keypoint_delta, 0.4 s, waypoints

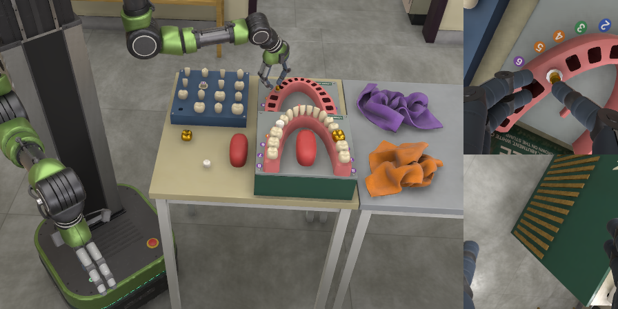R -289 991 610, 32 85 -41, 53 -53 -67, 126, tips 0 -75 146, 12 74 147, -12 74 147. L 152 1065 1402, 0 100 0, 91 0 42, 19, tips 0 20 147, 12 -16 146, -12 -16 146. Base. Camera 1153, 1 71 70, 100 -1 0

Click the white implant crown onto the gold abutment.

R499500500500500500500499500 L500499501495500497503499501t500498499i500500500m500500500 B500500500
